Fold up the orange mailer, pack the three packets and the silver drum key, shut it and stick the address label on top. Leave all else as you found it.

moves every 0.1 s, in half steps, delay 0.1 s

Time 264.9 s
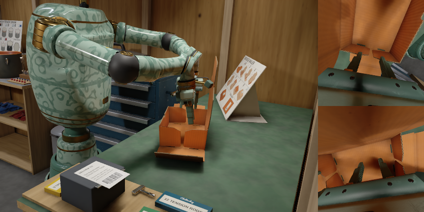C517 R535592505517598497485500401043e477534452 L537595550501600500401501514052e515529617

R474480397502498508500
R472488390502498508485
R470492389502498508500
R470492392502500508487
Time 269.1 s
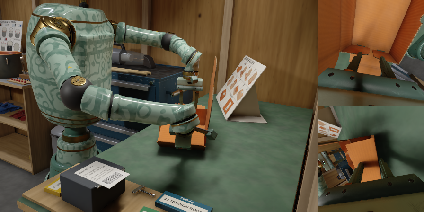C517 R528598477510564576492577437045e451549432 L537595550501600500401501514052e515529617

R508484545468500504500
R509490547465500505503
R509494547465500505500
R508498545467500506500
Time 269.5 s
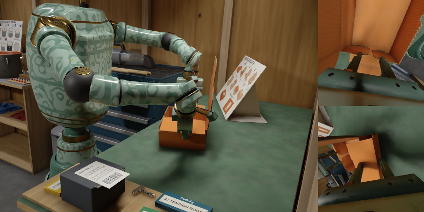C517 R529595486508580559489560421049e457543433 L537595550501600500401501514052e515529617

R504504532467500506500
R504508522465500505500
R502506511476500503500
R502504504492498502503
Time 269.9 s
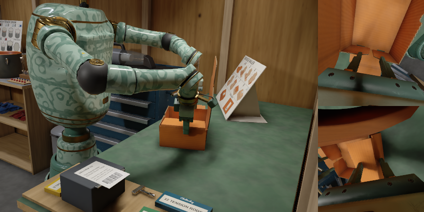C517 R530595493505593537487537408048e464539437 L537595550501600500401501514052e515529617

hold
R500502500500500500500
R500500500
hold
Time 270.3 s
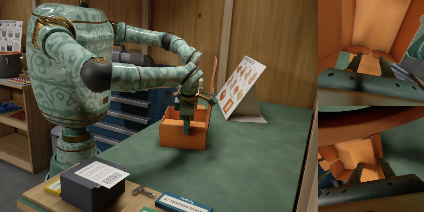C517 R530595493505593537488537408051e464539437 L537595550501600500401501514052e515529617

hold
hold
R501508506485500504500
R500516510469500506495
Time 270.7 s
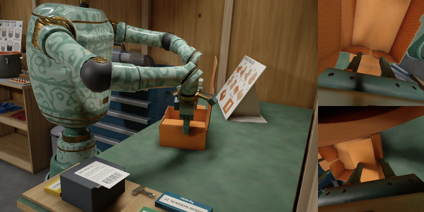C517 R530595492505593536487536408051e465538438 L537595550501600500401501514052e515529617

R500520507462500505500
R500524500462500505492
R501532496467500506500
R500536493472500502506
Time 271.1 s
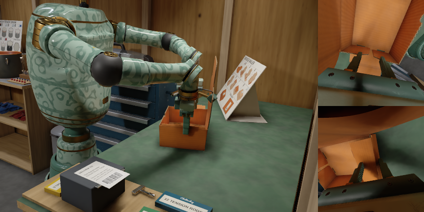C517 R530599493501599510486510402042e472535445 L537595550501600500401501514052e515529617

R499530487479500492500
R497518483485500483507
R496512481488498479500
R498512482490498479506
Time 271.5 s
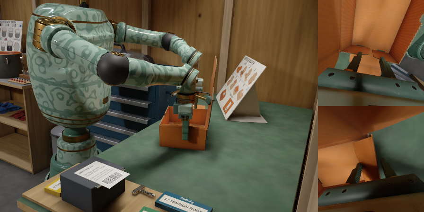C517 R529604490508600496486497401054e471536444 L537595550501600500401501514051e515529617

R499508484489498480500
R499504487489500480506
R499504487490500483500
R497504486490498483511
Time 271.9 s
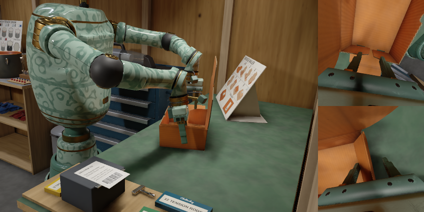C517 R529605487525596488486492401067e468537441 L537595550501600500401501514051e515529617

R498504479486496478500
R498502479481496475508
R498502479478496475500
R498502482480496479500
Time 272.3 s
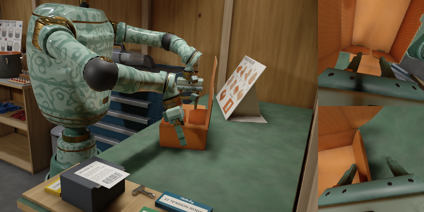C517 R529606485539590480486485402087e464539438 L537595550501600500401501514052e515529617

R497502486486496488500
hold
hold
hold
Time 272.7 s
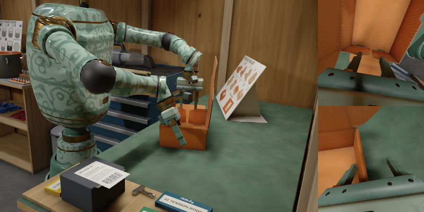C517 R528605483547585476486480403087e463540438 L537595550501600500401501514052e515529617

hold
R501502496499500502500
hold
R501502496499500502493
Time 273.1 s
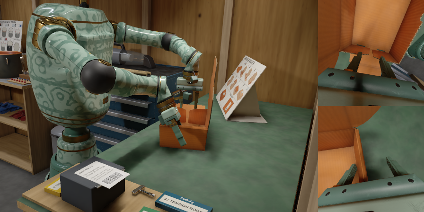C517 R528606483547585476487480403087e463540438 L537595550501600500401501514052e515529617

R505504493
R510506490499500502491
R511510491
R507514493
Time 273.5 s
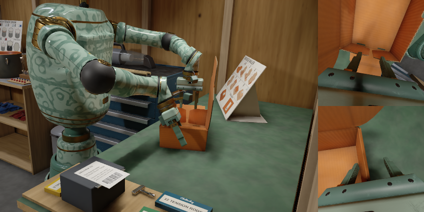C517 R530606483547585476487480403072e463540438 L537595550501600500401501514052e515529617

R505514493
R502510494
hold
hold
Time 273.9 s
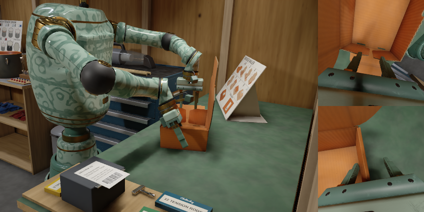C517 R530607482547585476487480403072e463541438 L537595550501600500401501514052e515529617

R502508494497500501474
hold
hold
hold
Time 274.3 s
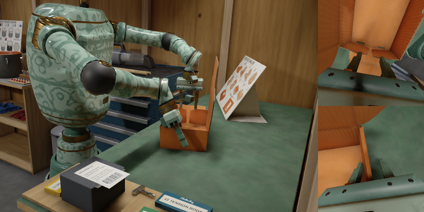C517 R530608483547585476487480403046e463541438 L537595550501600500401501514052e515529617

hold
R502510497
R502514497
R503516499
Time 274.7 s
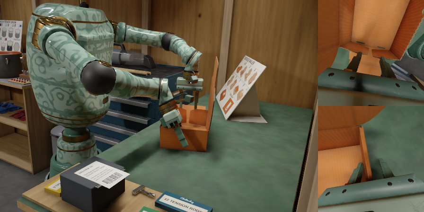C517 R530608482547585476487480403046e464541438 L537595550501600500401501514052e515529617

R503518499 L500514500
hold
hold
hold
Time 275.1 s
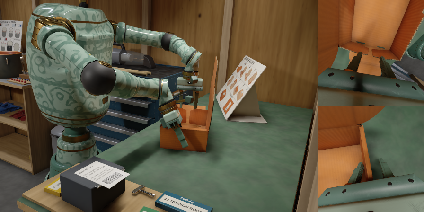C517 R530608483546585476487480403046e464541439 L537595550501600500401501514052e515529617

hold
hold
hold
hold
